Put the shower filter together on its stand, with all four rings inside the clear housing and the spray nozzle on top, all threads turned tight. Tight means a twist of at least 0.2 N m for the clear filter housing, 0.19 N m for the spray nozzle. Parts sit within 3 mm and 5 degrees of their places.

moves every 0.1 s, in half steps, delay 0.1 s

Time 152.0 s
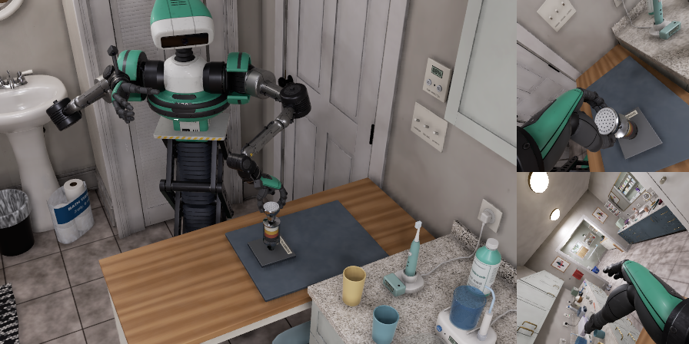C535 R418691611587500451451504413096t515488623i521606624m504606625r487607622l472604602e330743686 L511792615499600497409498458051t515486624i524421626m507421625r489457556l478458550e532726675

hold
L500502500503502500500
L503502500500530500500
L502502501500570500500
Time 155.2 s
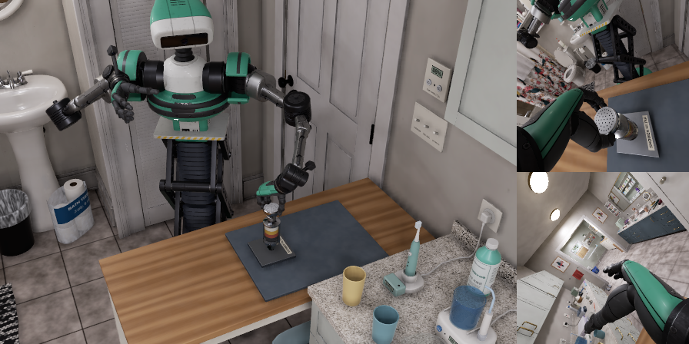C535 R418691611587500451451504413096t515488623i521606624m504606625r487607622l472604602e330743686 L512794615499600499560500420051t515485624i524419626m506419625r489457556l478458550e529735672

L503502503504542501500
hold
hold
hold
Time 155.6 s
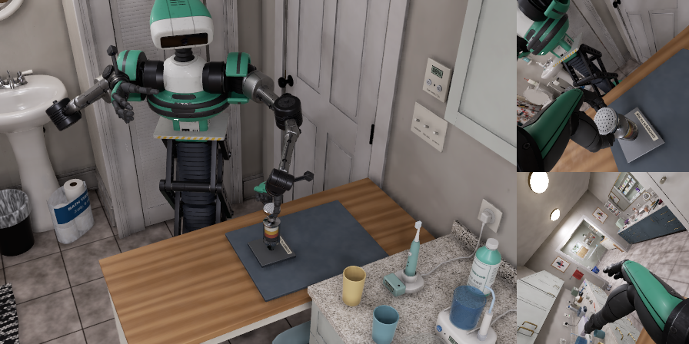C535 R418691611587500451451504413096t515488623i521606624m504606625r487607622l472604602e330743686 L512794615499600500535500407051t514485624i523420626m506419625r489457556l478458550e527735670

L501500498500500500500
hold
hold
hold
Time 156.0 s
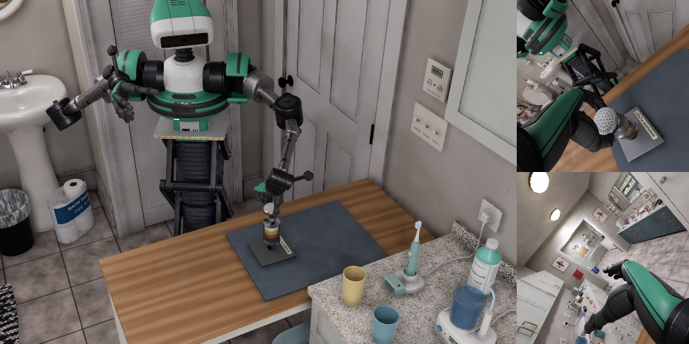C535 R418691611587500451451503413096t515488623i521606624m504606625r487607622l472604602e330743686 L512794615499600499535499406051t514485624i523420626m506419625r489457556l478458550e527735671

L503502500504498501500t502487498i499509499m500509498
L503504500506498499500t501497500i500502500m500502500
Lt500501500i500499500m500499500
L502502501503492500500t500502500i500499500m500499500
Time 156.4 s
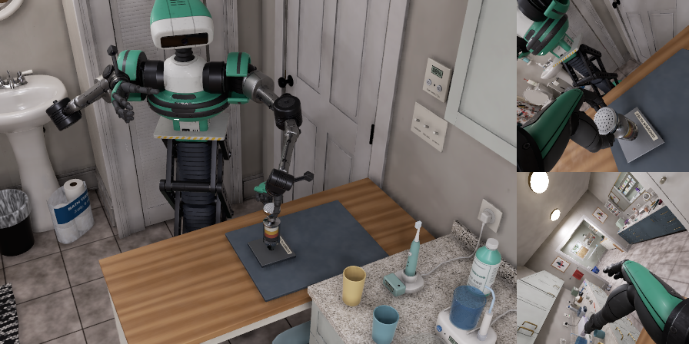C535 R418691611587500451451504413096t515488623i521606624m504606625r487607622l472604602e330743686 L512794615499600500535500406053t514486624i523418626m506418626r489457556l478458550e526735670

L502502501503456500500t500502500i500499500m500499500
L502502501503416497500t500503500i500498500m500498500
L499500502503396497500t500507500i500494500m500494500r500501502l500501501e567500554
L497498503501394498500t501506500i500494499r501504504l501503503
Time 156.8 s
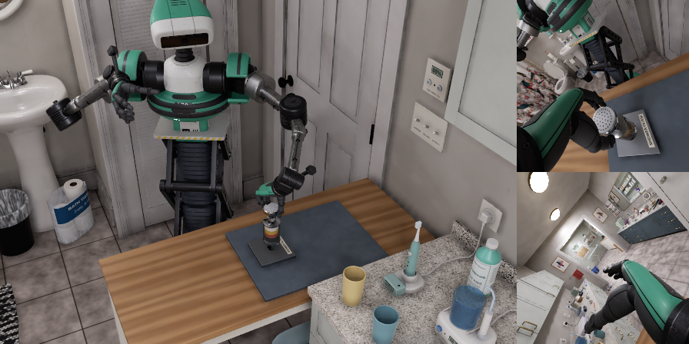C535 R419691610587500451451504413096t515488623i521606624m504606625r487607622l472604602e330743686 L512795615500600501577500436060t514490624i523415626m506414626r490457556l478458551e535736676

L497498503501394498500r500501505l501502504
L497498503501392498500i500501500m501500500r500501503l501501506
L496496502500392500500r500499505l501500505e567488592
L496498502498394499500
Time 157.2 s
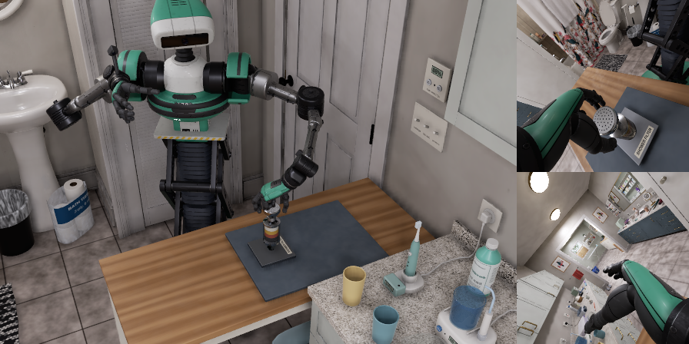C535 R418691611587500451451504413096t515488623i521606624m504606625r487607622l472604602e330743686 L512794615501600502600499501067t515494624i523412625m506411626r490459561l478460556e547736689

L497500503500396500500l500501502
L497498503500400500500r500500502
L497498500501408498500m500501500l500500501
L497498500500414497500r500501501
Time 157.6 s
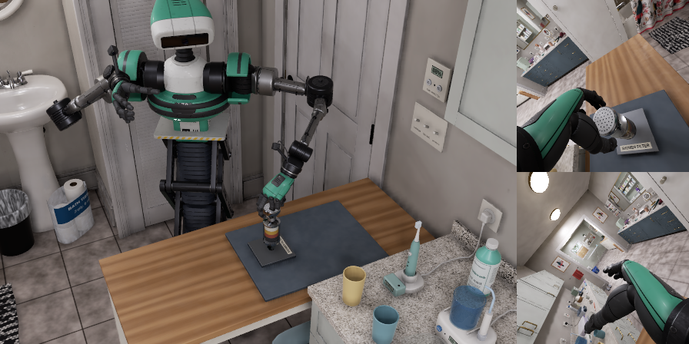C535 R419691611587500451451503413096t515488623i521606624m504606625r487607622l472604602e330743686 L512794615500600502567499575066t515494624i523413625m507412626r490459565l478461559e557733709

L498500499500416497500r500501501
L498500499500418497500
L500500500500418497500
L501498498500410497500
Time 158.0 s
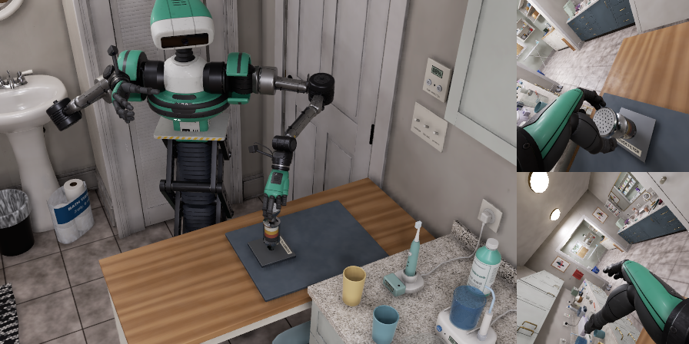C535 R418691611587500451451504413096t515488623i521606624m504606625r487607622l472604602e330743686 L512794615499600502512498599066t515494624i523413625m507412626r490460566l479461559e558733711

L501498498500400497500e485492455
L500498497498394496500
L500496497499394494500
L500498500501394496500
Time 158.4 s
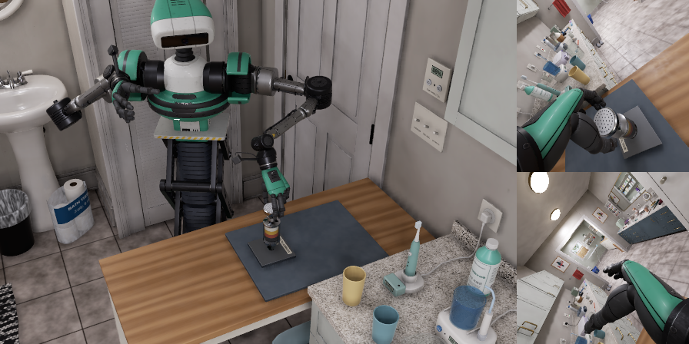C535 R418691611587500451451503413096t515488623i521606624m504606625r487607622l472604602e330743686 L511794615498600501440498580066t515494624i523413625m507413626r490460566l479461559e553733699

L500500500503392497500e447500416
L500500500503392497500
L499498502504394495500e438502427
L497500503504394495500e436502433
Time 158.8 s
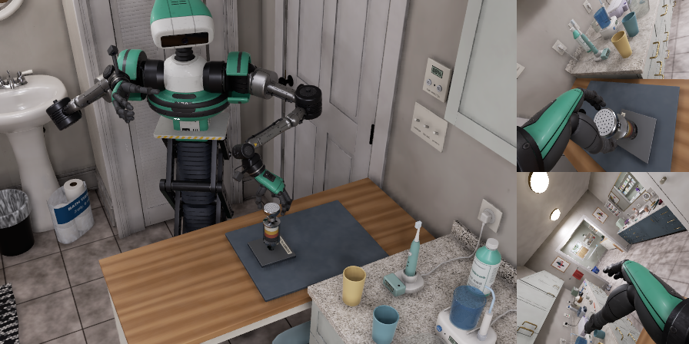C535 R418691611587500451451504413096t515488623i521606624m504606625r487607622l472604602e330743687 L511794615498600500401498513066t515494624i523413625m507413626r490460566l479461559e541733683

L499500502504394495500e435482440
L499498502504422498500e450472457
L500494500501464498500
L500498503
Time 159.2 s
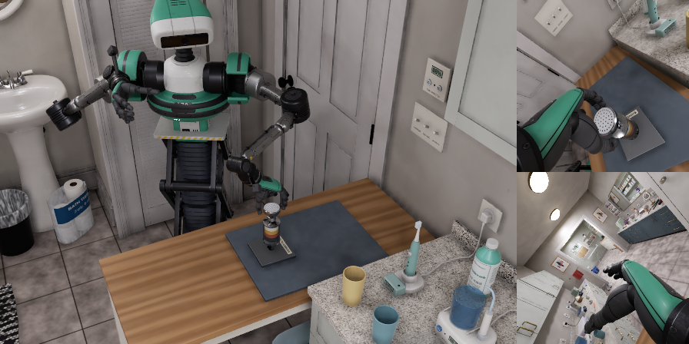C535 R418691610587500451451504413096t515488623i521606624m504606625r487607622l472604602e330743686 L511794615500600501409500458066t515494624i523413625m507413626r490460566l479461559e532730674

hold
hold
hold
Lt500496501i500503500m500503500
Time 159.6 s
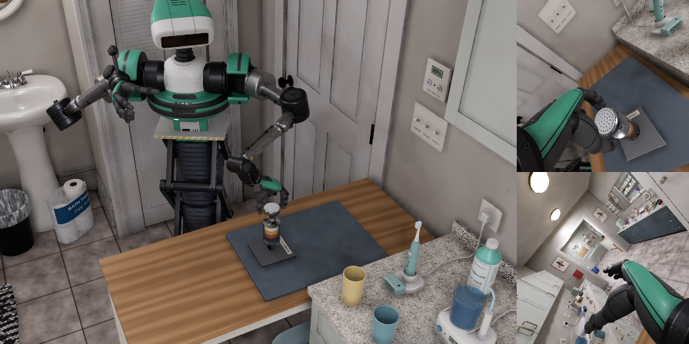C535 R419691611587500451451503413096t515488623i521606624m504606625r487607622l472604602e330743686 L511794615500600501409500458066t515494624i523413625m507413626r490460566l479461559e532730674

L500502503497500500500t500490501i500509500m500509500
L502502504t500498500i501500500m500501500
L502500504t500493499i500502500m499503499r500500499
L500500503t501487498i499505499m499504498r500500497l500500497
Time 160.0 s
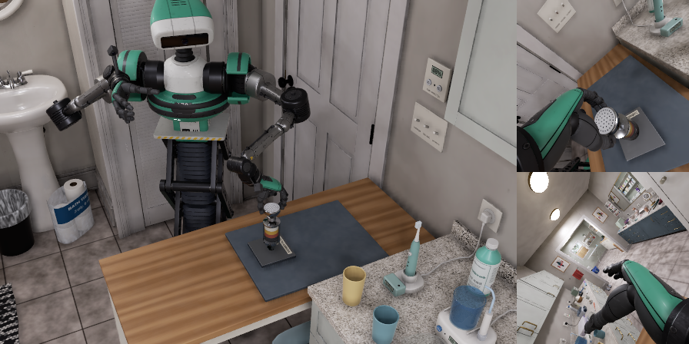C535 R419691611587500451451504413096t515488623i521606624m504606625r487607622l472604602e330743686 L511794616499600500409499458057t515489624i524416626m507417626r490460566l479461559e533730675

Lt501477497i499512499m499511498l501500497
L502502501500510500500t501479497r500500497
L503502500500548500500t501478496i499512499m500510498r500500497l501499498
L503504500500582500500t501478496i499512499l501499498
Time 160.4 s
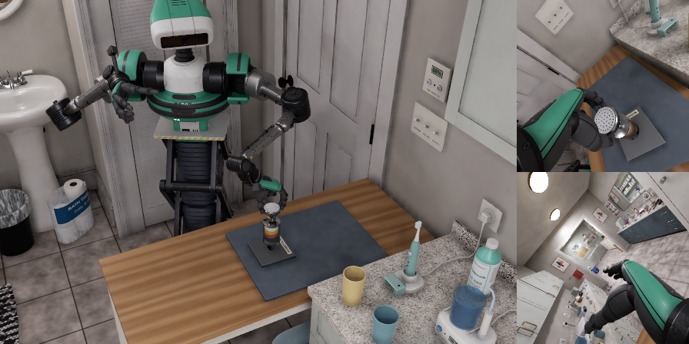C535 R418691610587500451451504413096t515488623i521606624m504606625r487607622l472604602e330743686 L511794616500600500404500473051t515485624i524419625m505420625r490460562l479460556e535729676

L502504501499598502500r500500497l500500498
L502504501500602503500r500500497l500500498
L500504500502602501500
L500504500502602501500r500499498l500499498
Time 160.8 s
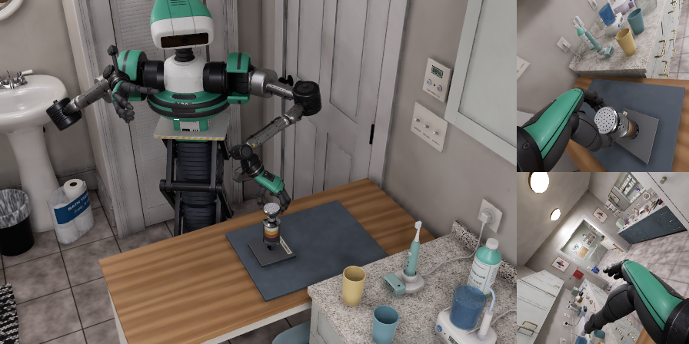C535 R419691611587500451451503413096t515488623i521606624m504606625r487607622l472604602e330743686 L511794616500600501411500545050t515485624i524419625m506421624r490460559l479460553e546729688

L500504500500602503500
L497506500500602503500
L497506500500602503500r499499499l500499499
L497504503500602503500
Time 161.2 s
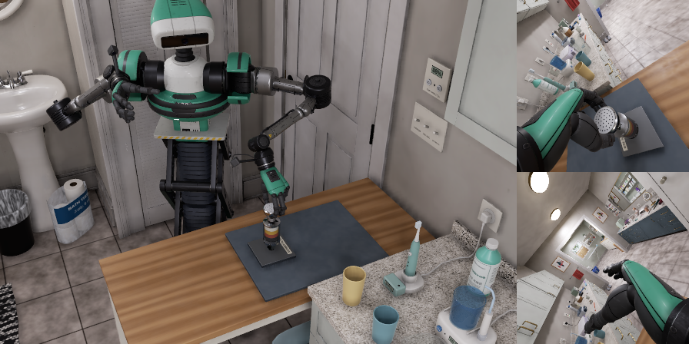C535 R419691611587500451451503413096t515488623i521606624m504606625r487607622l472604602e330743686 L512794616500600501466500594050t514485624i523419625m505420624r490459558l478459552e556731705

L497506503500602503500
L496506505503602503500r500499499
L496506505503604503500
L499506504502604504500
